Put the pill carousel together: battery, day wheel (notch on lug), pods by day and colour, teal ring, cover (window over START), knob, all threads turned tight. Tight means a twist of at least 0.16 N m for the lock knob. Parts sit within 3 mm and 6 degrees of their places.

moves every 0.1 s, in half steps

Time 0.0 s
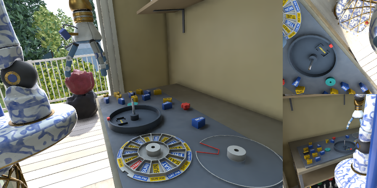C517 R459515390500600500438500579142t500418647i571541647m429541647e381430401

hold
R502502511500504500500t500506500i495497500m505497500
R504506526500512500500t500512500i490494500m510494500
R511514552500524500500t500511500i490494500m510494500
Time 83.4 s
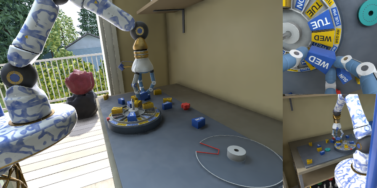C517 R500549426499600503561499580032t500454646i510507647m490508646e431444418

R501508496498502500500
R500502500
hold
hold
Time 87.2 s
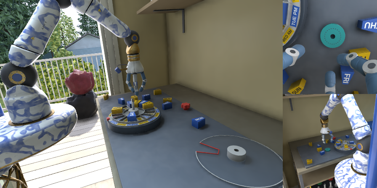C517 R490554458499600500495500600047t500448647i518511647m482511646e430445426

R470530598500440498500
R471536592500444498500
R478528569500458500500
R488516542502474500500
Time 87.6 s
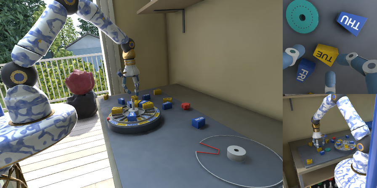C517 R484561476500600499459501591047t500448647i518511647m482511646e432450434

R494508517502488498500
R497502503
hold
hold
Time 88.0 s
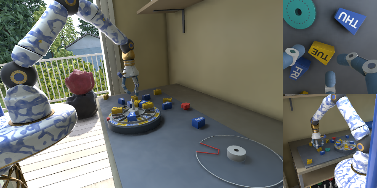C517 R484561477500600500456500590047t500448647i518511647m482511646e432450435

R500510500e500506508
R500522500e505510513
R502528500
R500524500
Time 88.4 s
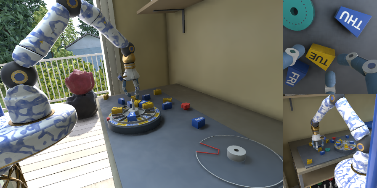C517 R484566477500600500456500590047t500448647i518511647m482511646e433452437

R500514500
hold
hold
hold
Rt500507500i494496500m506496500
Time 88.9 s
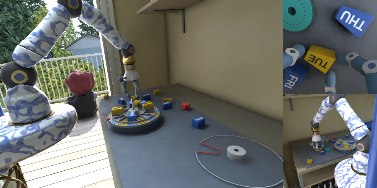C517 R484567477500600500456500590047t500448647i518511647m482511646e434453437

hold
Rt500506500
Rt500504500i496498499m503498500
Rt500506500i495497499m504497500
Rt500508499i494495498m505495499
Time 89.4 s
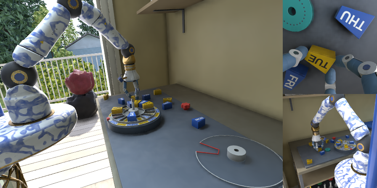C517 R484567477500600500456500590035t500453647i512508647m487508647e434453437

Rt500509498i494494497m506494498
Rt500510498i495493497m506493497
Rt500511498i496493496m505493496
Rt500512498i497492496m503493496
